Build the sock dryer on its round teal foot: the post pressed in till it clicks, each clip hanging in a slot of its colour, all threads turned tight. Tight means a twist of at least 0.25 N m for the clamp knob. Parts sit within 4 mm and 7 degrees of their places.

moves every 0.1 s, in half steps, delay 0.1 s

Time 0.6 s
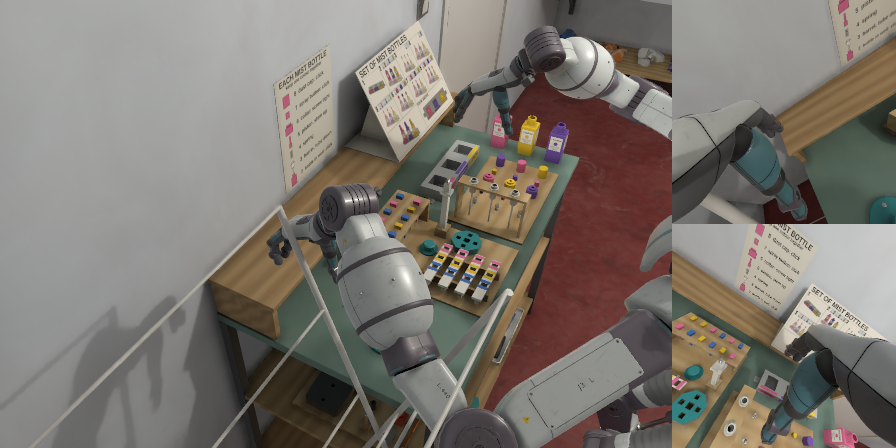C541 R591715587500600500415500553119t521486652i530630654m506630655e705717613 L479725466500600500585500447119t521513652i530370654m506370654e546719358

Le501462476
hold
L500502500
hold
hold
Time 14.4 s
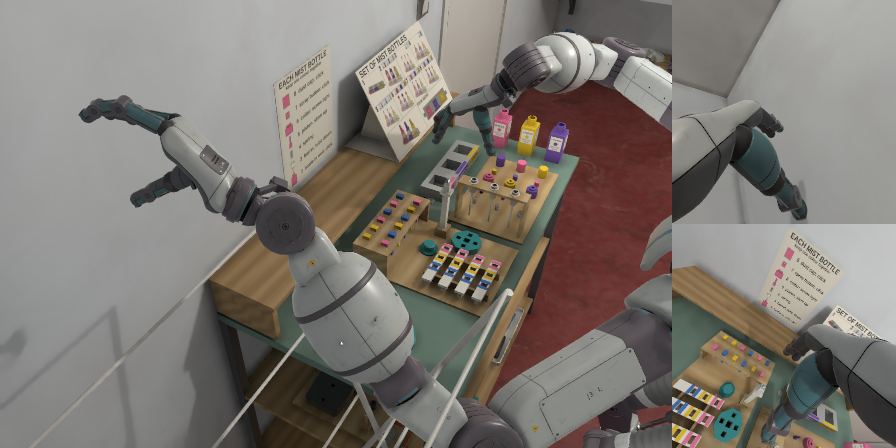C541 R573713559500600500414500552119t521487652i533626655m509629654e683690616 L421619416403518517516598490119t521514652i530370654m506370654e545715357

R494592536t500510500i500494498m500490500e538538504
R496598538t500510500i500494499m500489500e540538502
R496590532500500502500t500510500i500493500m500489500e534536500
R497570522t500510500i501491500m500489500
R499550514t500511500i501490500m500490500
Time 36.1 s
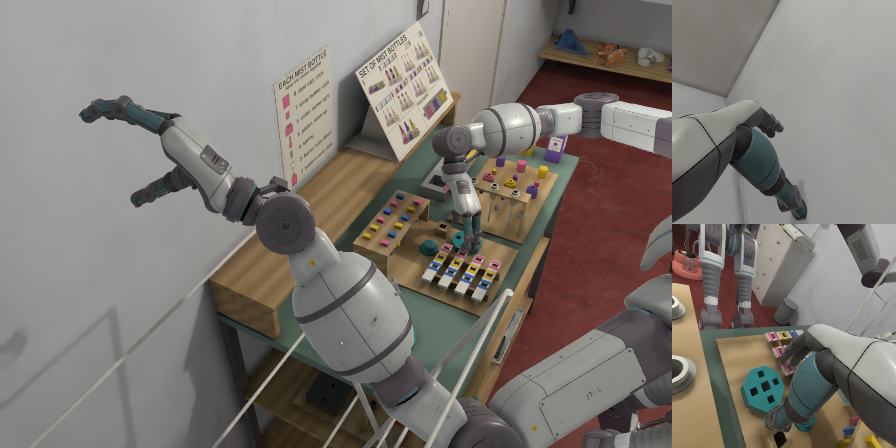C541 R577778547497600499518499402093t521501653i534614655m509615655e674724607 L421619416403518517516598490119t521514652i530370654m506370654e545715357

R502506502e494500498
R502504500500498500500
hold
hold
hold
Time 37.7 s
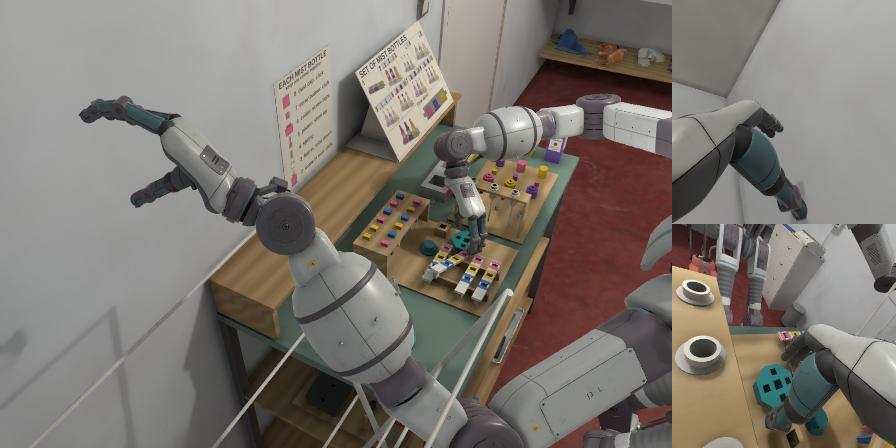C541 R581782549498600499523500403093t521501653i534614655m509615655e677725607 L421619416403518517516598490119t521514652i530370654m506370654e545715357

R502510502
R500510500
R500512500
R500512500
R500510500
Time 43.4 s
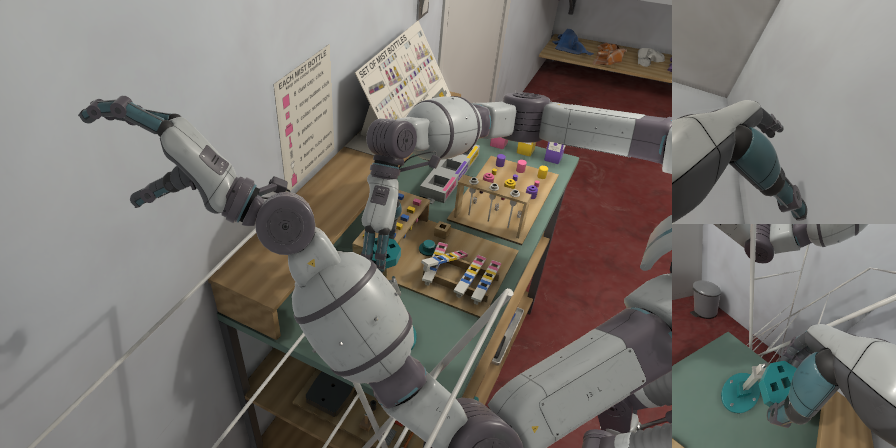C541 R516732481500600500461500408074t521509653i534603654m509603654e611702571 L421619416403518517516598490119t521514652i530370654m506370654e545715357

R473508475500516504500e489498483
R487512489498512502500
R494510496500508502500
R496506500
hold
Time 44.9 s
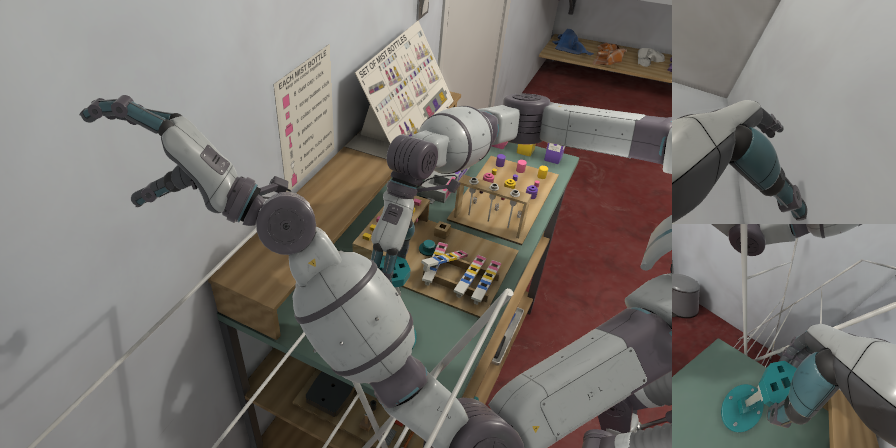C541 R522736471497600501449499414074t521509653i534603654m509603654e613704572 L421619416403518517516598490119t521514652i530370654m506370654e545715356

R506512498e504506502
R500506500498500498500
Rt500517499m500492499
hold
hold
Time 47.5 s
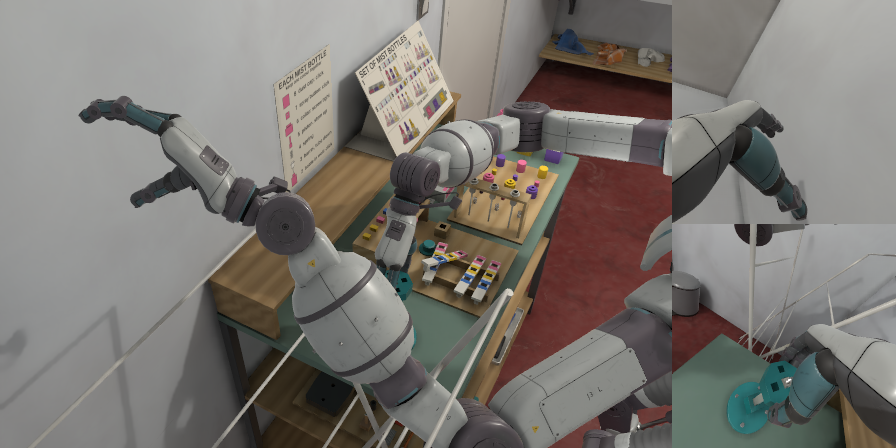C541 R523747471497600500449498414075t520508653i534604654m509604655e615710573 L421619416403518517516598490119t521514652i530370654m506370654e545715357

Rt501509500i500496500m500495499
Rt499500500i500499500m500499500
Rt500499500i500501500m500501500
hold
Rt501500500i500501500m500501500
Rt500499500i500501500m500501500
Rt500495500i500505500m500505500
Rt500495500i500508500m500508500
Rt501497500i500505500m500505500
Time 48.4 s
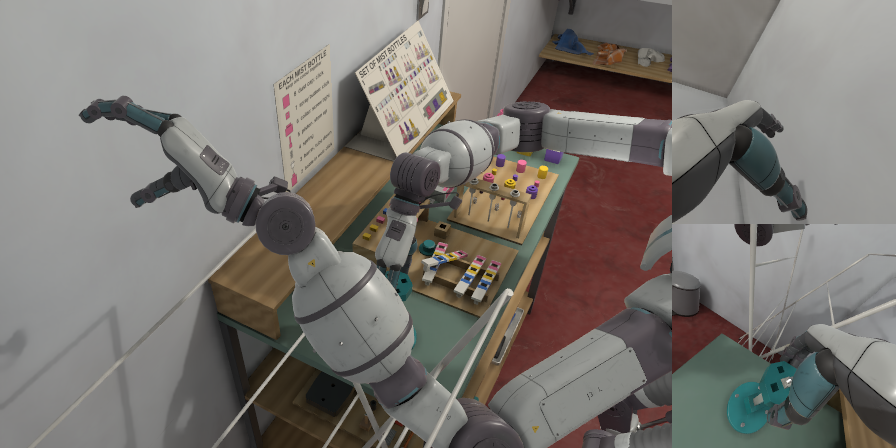C541 R523747471497600500449498414081t520506653i534607654m509607655e615710573 L421619416403518517516598490119t521514652i530370654m506370654e545715357

Rt501500500
R500488500t501501500i500499500
R500466500
R500452500t500503500i500496500m500497500e492468502
R500456500t500507500i500493500m500493500
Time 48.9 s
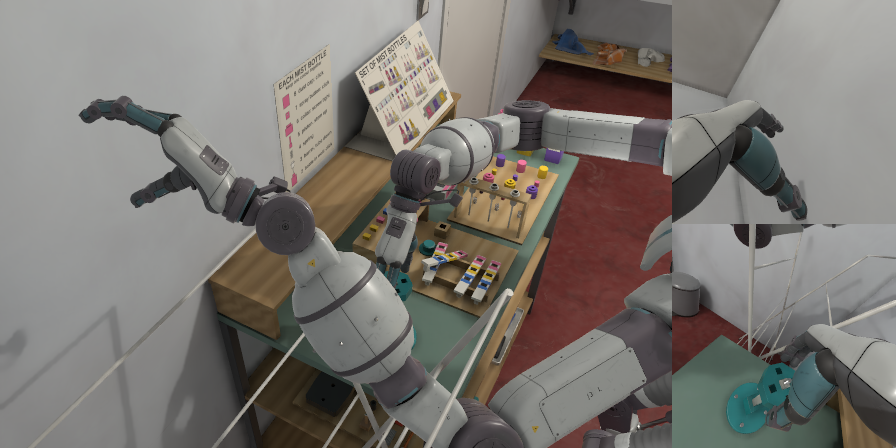C541 R523745471497600500449498414088t521503653i534612654m509612655e615709573 L421619416403518517516598490119t521514652i530370654m506370654e545715357

R502462504500508500500t500509500i500491500m500490500
R503460510500524500500t500511500i500490500m500489500
R515464527500540500500t500511500i500489500m500490500
R530476548500554500500t500510500i500489500m500490500
R543498568500560500500t500509500i500489500m500489500
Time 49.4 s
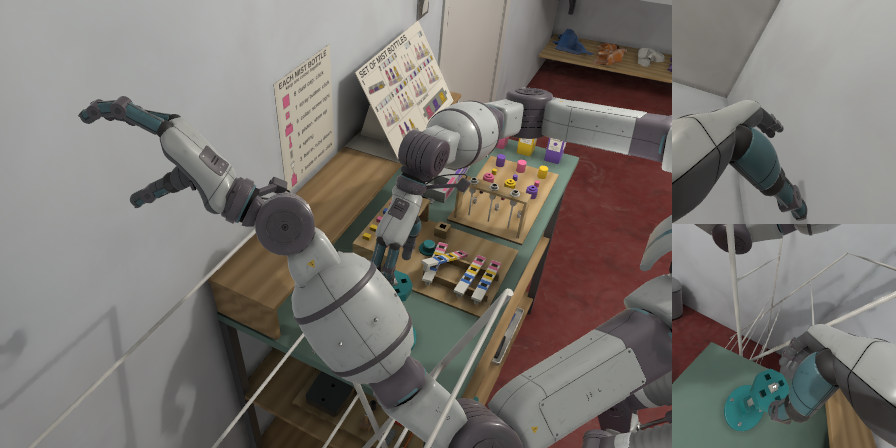C541 R525732473497600501436498423061t521517653i534598654m509599655e616701577 L421619416403518517516598490119t521514652i530370654m506370654e545715357

R552522583498560500500t500509500i500494500m500489500
R556542589498556500500t500509500i500495500m500495500e577516564
R553554591500552498500t500503500i500496500m500497500e575520556
R552560587500548498500t500503500e574528548
R552568583500546498500t500502499i500499500m500497499e572536540
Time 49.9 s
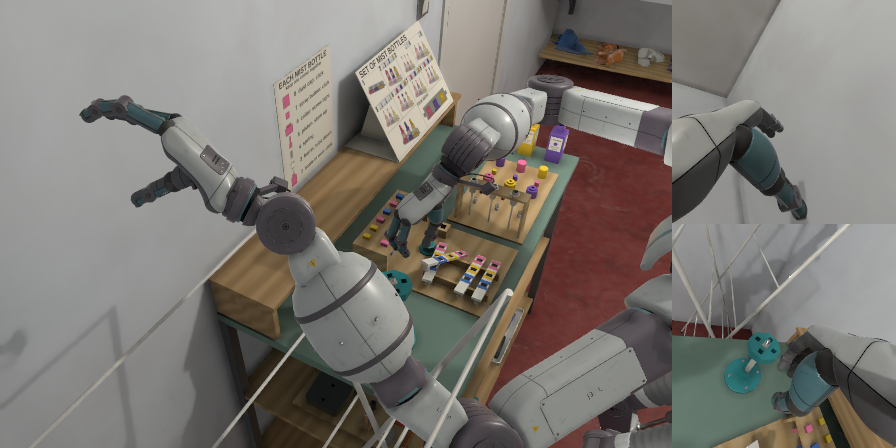C541 R538739495497600501406498467036t522529653i534586655m509586655e635703593 L421619416403518517516598490119t521514652i530370654m506370654e545715356

R550572581500546498500t500501500m500499500e568538534
R548574579500546498500t500501500e567540527
R546578574500548498500e559542519
R542578570502550498500
R535576560502550498500
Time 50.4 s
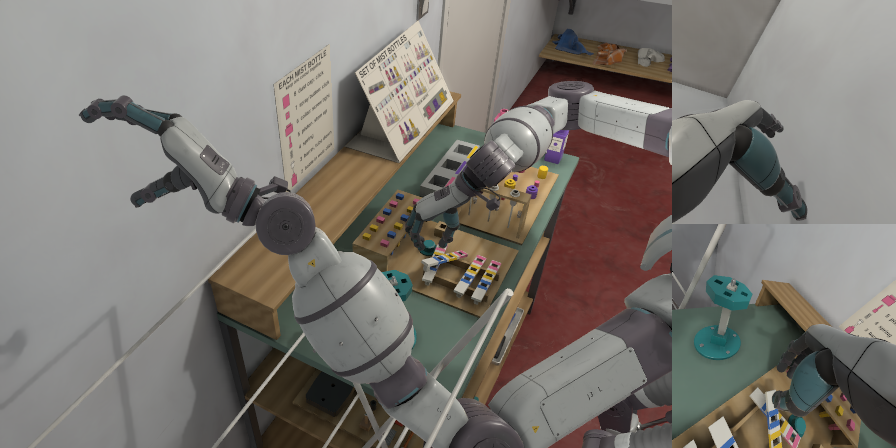C541 R551758517498600500401498511033t522531653i534585655m509584655e654714602 L421619416403518517516598490119t521514652i530370654m506370654e545715356

R526566543500546498500
R517550527500538496500
R507534514502526496500
R502520504502516498500e488508491
R500512502502510500500
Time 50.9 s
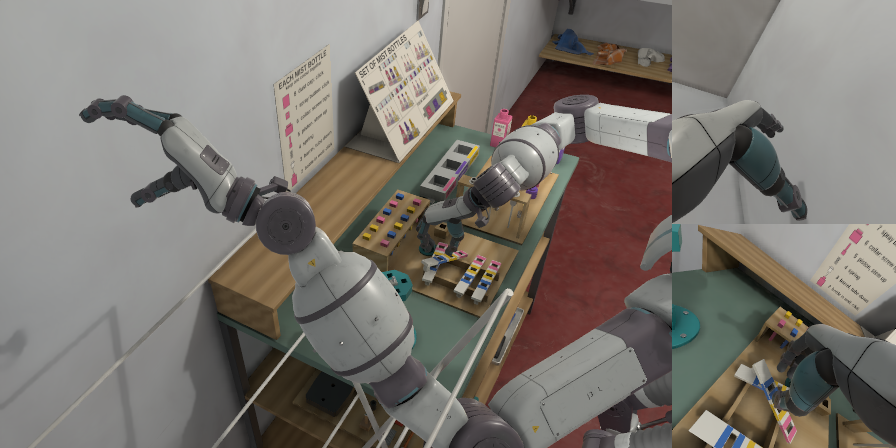C541 R558773528500600499412500547033t522531653i534585655m509584655e660724602 L421619416403518517516598490119t521514652i530370654m506370654e545715356

R498504500502506500500
R500504500500502498500
hold
hold
hold
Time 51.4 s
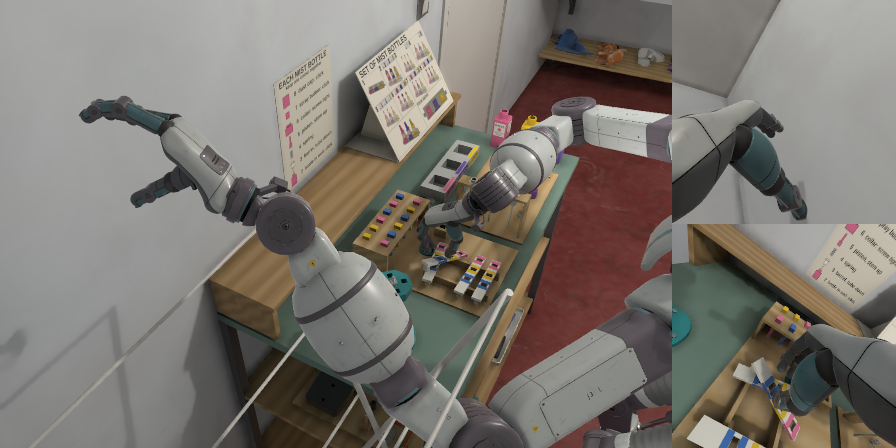C541 R558775528500600500414500551033t522531653i534585655m509584655e659725601 L421619416403518517516598490119t521514652i530370654m506370654e545715357

hold
R500478498498502502500
R502460498496506504500
R504468500492518506500
R506492498486528509500e510516499
R508506496481534513500e518528497
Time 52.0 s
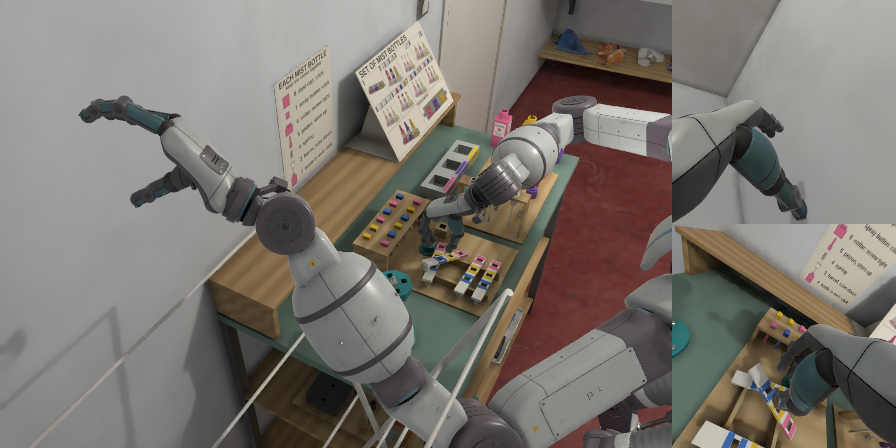C541 R558769528498600497418500557033t522531653i534585655m509584655e659724601 L421619416403518517516598490119t521514652i530370654m506370654e545715357

R510510499479536513500
R508510498481532513500
R506508498485526511500
R504506498490520507500
R502504498492514504500
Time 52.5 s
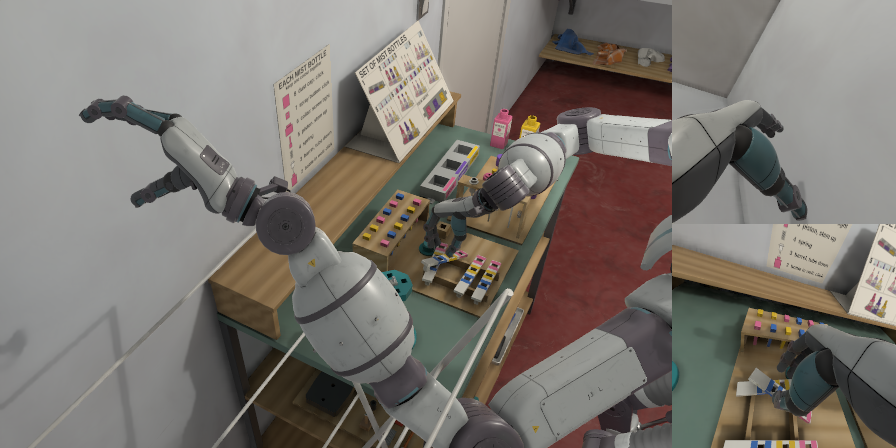C541 R560771526483597482438503578033t522531653i534585655m509584655e664733600 L421619416403518517516598490119t521514652i530370654m506370654e545715356

R502504498496508502500
R502502500498504502500
R500500500
hold
hold
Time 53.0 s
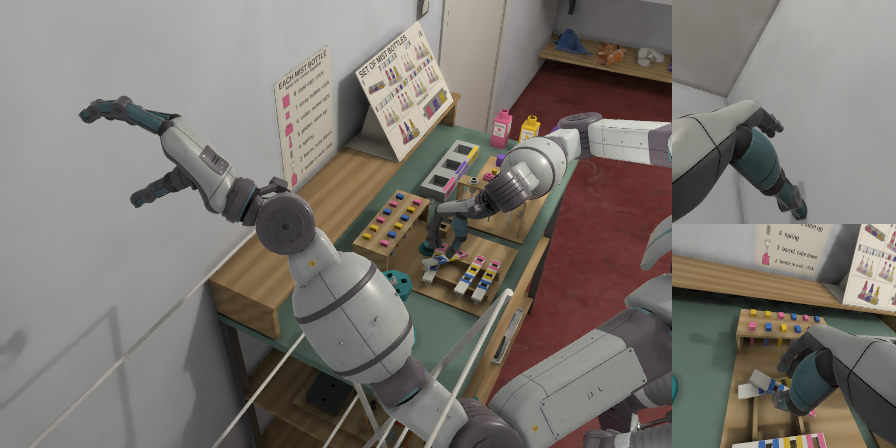C541 R560771526479595479443505582033t522531653i534585655m509584655e665736599 L421619416403518517516598490119t521514652i530370654m506370654e545715357

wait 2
R500502498
R496504496
R494506494
R492506494
R494508494
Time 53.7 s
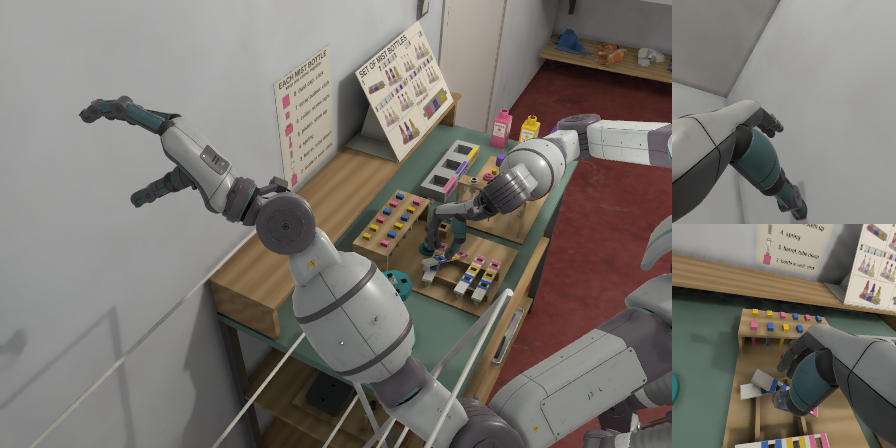C541 R559772525479596479443505582033t522531653i534585655m509584655e664736598 L421619416403518517516598490119t521514652i530370654m506370654e545715357

R494508494e490498497
R494508494
R494506494
R496508496
R496510496
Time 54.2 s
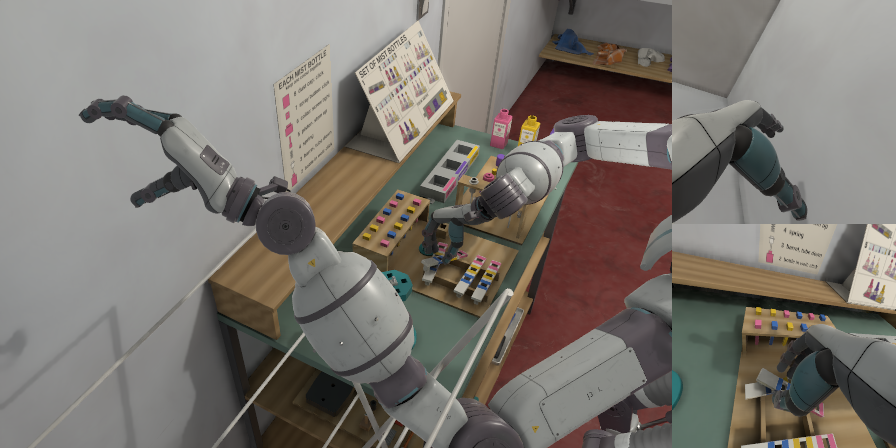C541 R558774523479596479443505582033t522531653i534585655m509584655e662737597 L421619416403518517516598490119t521514652i530370654m506370654e545715357

R498512498
R498510498
R498510498
R498508498
R498506498
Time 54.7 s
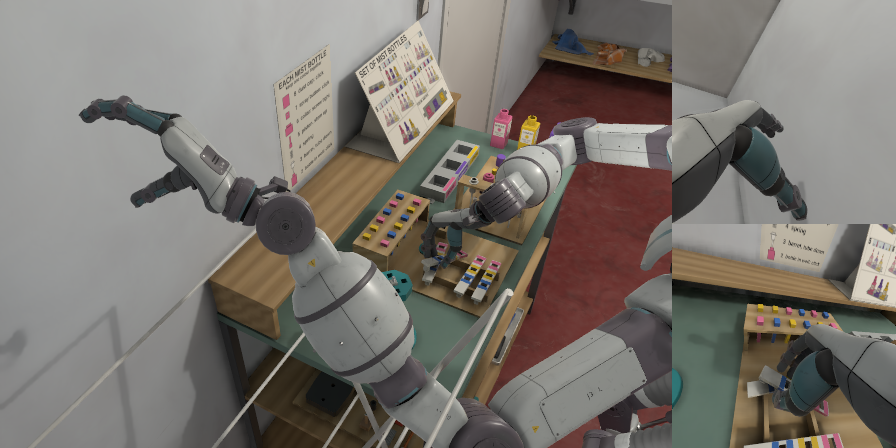C541 R557777523479596479443505582033t522531653i534585655m509584655e662738596 L421619416403518517516598490119t521514652i530370654m506370654e545715357

R498506500
hold
R500502500
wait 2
Rt500503500i500497500m500496500
Rt500505500i500495500m500494500
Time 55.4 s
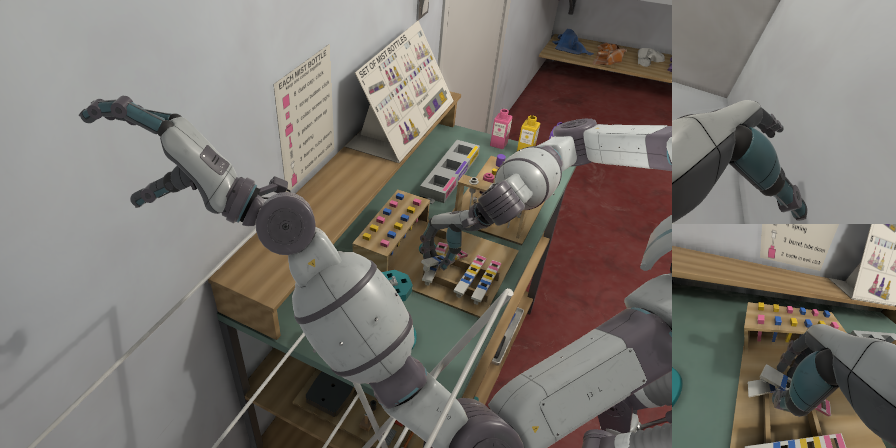C541 R557778523479596479443505582033t522531653i534585655m509584655e662739596 L421619416403518517516598490119t521514652i530370654m506370654e545715357

Ri500495500m500494500
Rt500504500i500495500m500494500
Rt500499500i500495500m500499499
Ri500495500m500500499
Rt500504499i500499500m500497499
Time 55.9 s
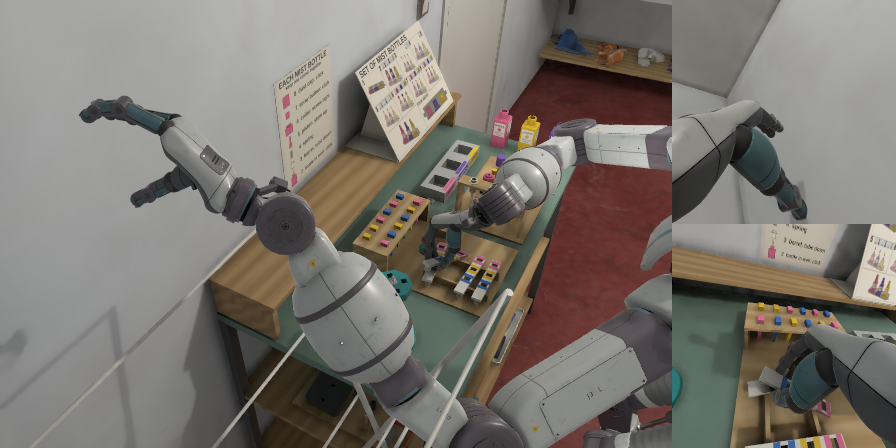C541 R557778523479596479443505582024t522534654i534577655m509578655e662739596 L421619416403518517516598490119t521514652i530370654m506370654e545715357

Rt501511498i499499499m500494499
Rt501516496i499496498m500492497
Rt501516496i499494498
Rm499492497
hold
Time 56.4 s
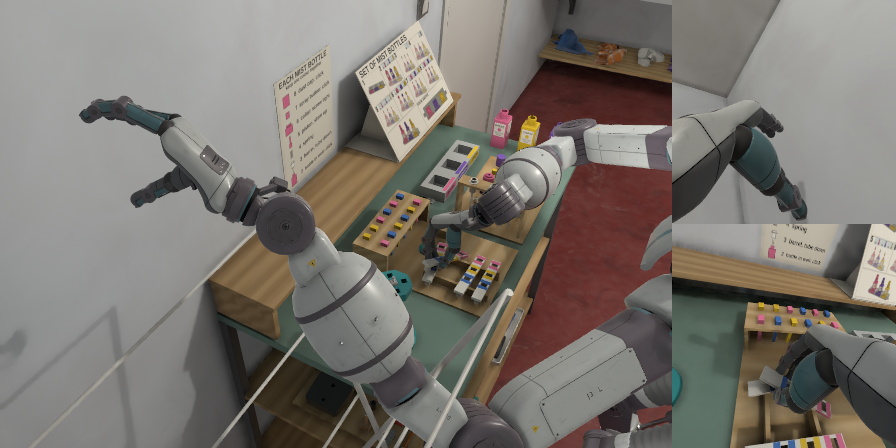C541 R557778523479596479443505582021t522536653i534577654m509577654e662739596 L421619416403518517516598490119t521514652i530370654m506370654e545715357

hold
R500476500
R500454500e488478505
R500454500e486476505
R500466498500498500500e490482505
R494454494504484502500e490474507
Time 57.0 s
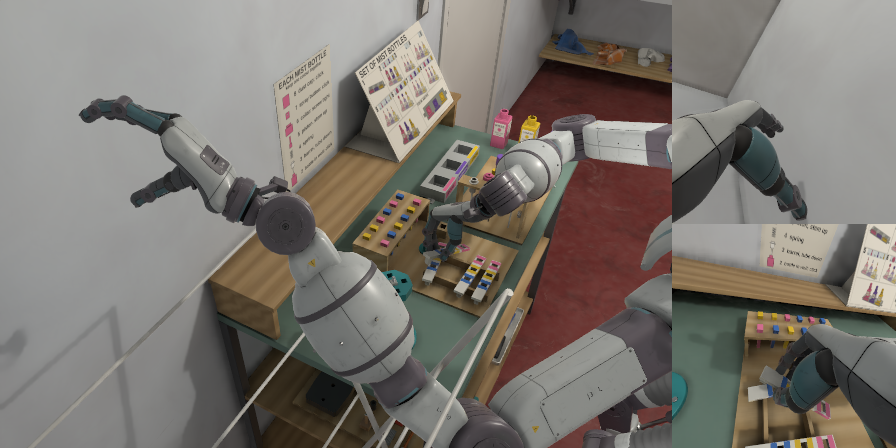C541 R557770523479595479443505582021t522536653i534577654m509577655e660736597 L421619416403518517516598490119t521514652i530370654m506370654e545715357

R485432487508470502500e485456513
R467416470510458503500e467444510
R450410453512450503500e450440501
R437416441512450503500e434442489
R429424432512450503500e427444478
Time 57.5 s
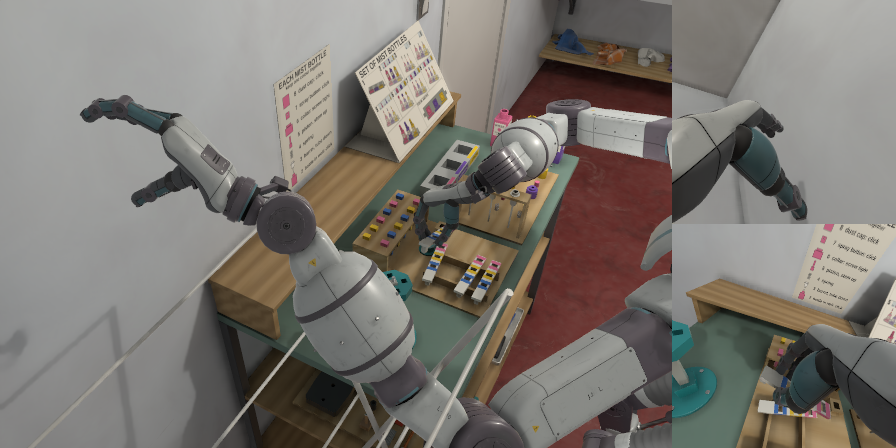C541 R551753517483597481422498562021t522536653i534577654m509577655e653724598 L421619416403518517516598490119t521514652i530370654m506370654e545715357

R424436426512450501500e422448468
R420444422514450501500e418450460
R418456420514448499500e418450454
R420468422516444499500
R435482437516448499500
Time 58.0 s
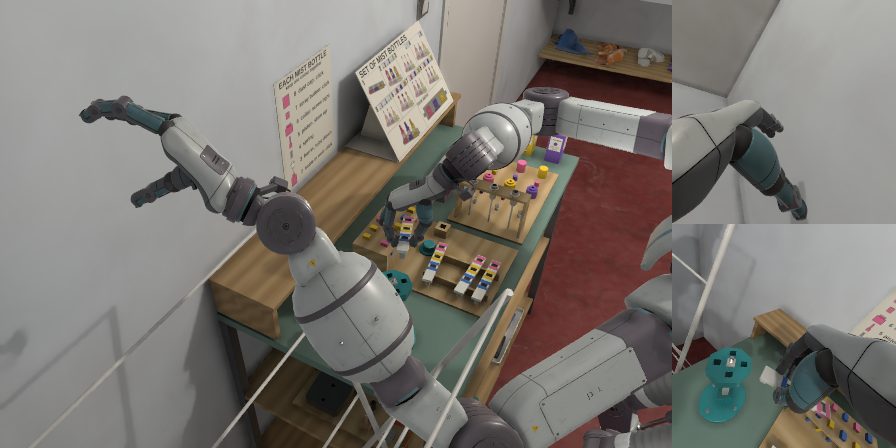C541 R528735495492599489401493514021t522536653i534577654m509577655e631709589 L421619416403518517516598490119t521514652i530370654m506370654e545715357

R454496456514456497500
R475504477510468499500
R489508489506478498500
R496508498502486500500
R498504498500492500500
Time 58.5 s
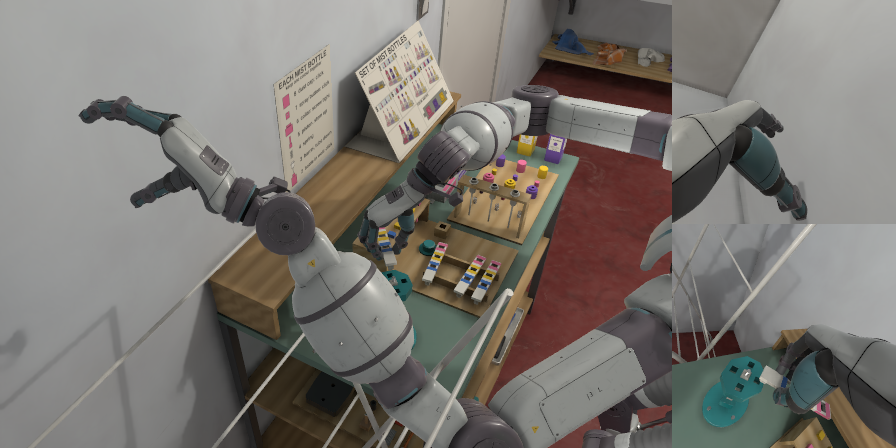C541 R520735487497600499402496481021t522536653i534577654m509577655e620703581 L421619416403518517516598490119t521514652i530370654m506370654e545715357

hold
hold
Rt500514496m500492497
hold
hold
R500502498502498500500
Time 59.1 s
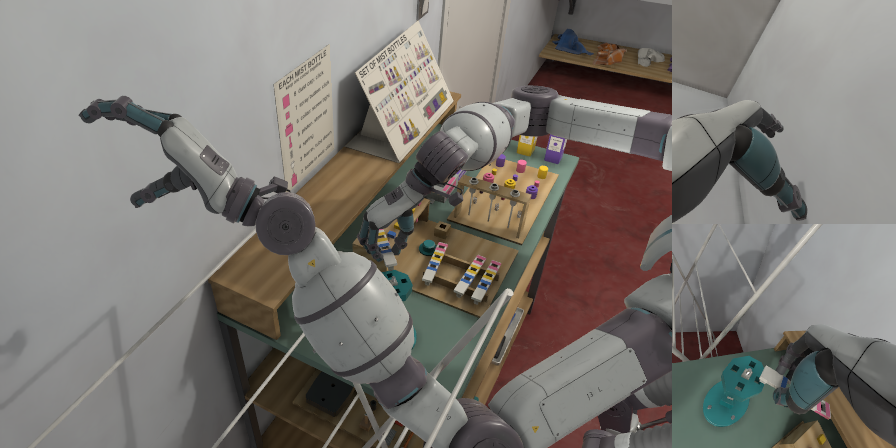C541 R520735486496600498402496479021t522536653i534577654m509577655e620703581 L421619416403518517516598490119t521514652i530370654m506370654e545715356

R500504494502496502500
R500506492502494502500
R500506492502494502500
R500506494500494502500
R498508496
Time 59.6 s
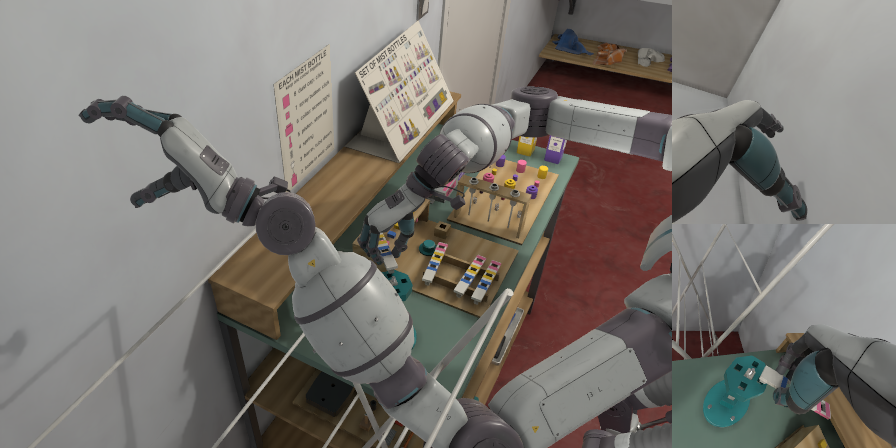C541 R520736485495600500403495474021t522536653i534577654m509577655e620704580 L421619416403518517516598490119t521514652i530370654m506370654e545715356

R496510500e500498500
R496510500
R498510500
R500512500
R500510500
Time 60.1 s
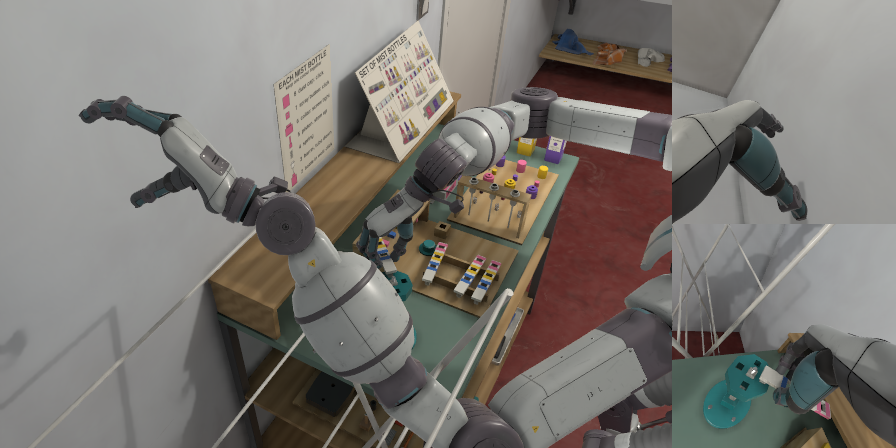C541 R519739485495600499404495474021t522536653i534577654m509577655e620705580 L421619416403518517516598490119t521514652i530370654m506370654e545715357

R500510500
R500510500
R500510500
R502508500
R502508500
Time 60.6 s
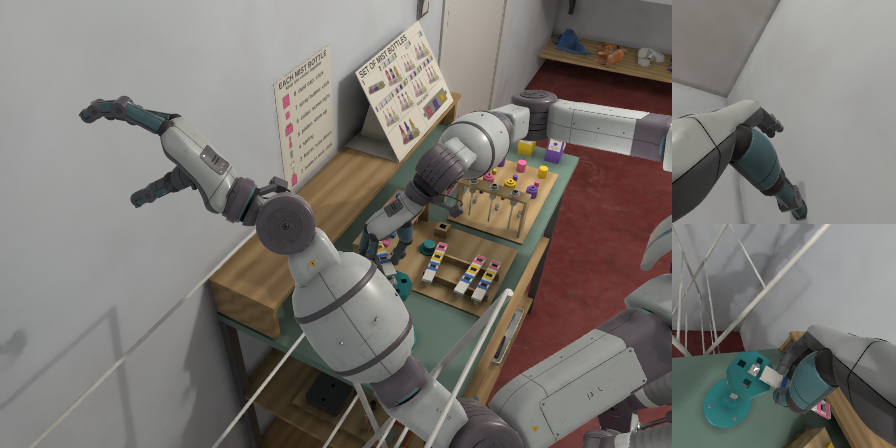C541 R519742485495600499404495474021t522536653i534577654m509577655e620706580 L421619416403518517516598490119t521514652i530370654m506370654e545715357

R500506500
R500504500
hold
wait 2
Rt500507498i500497499m500496498
Rt499500500i500499500m500499500
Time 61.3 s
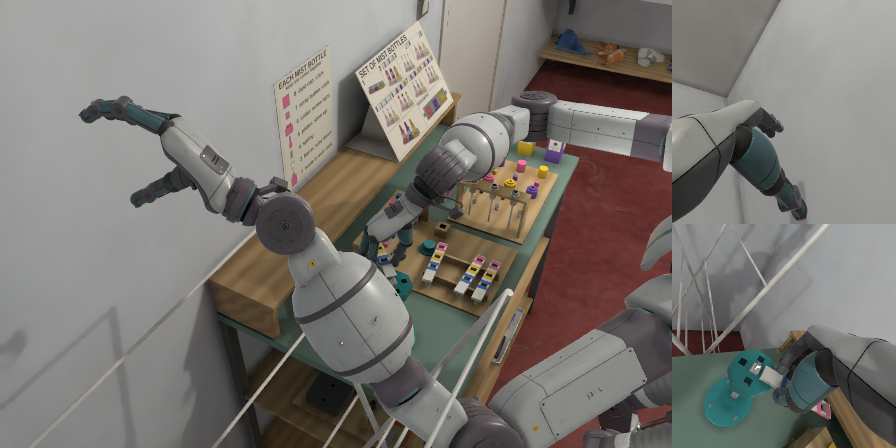C541 R519743485495600499404495474021t522536653i534577654m509577655e621707580 L421619416403518517516598490119t521514652i530370654m506370654e545715357

Rt500499500i500501500m500501500
hold
Ri500502500m500501500
Rt500499500m500501500
Rt500496500i500504500m500504500
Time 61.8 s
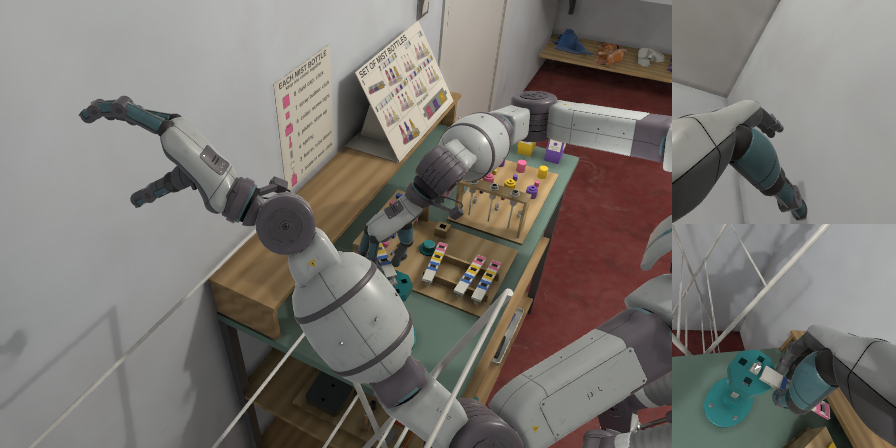C541 R519743485495600499404495474025t522534653i534579655m509579655e621707580 L421619416403518517516598490119t521514652i530370654m506370654e545715357

hold
Rt500498500i500503500m500505500
Rt500501500m500503500
R500488500i500501500
R500468500
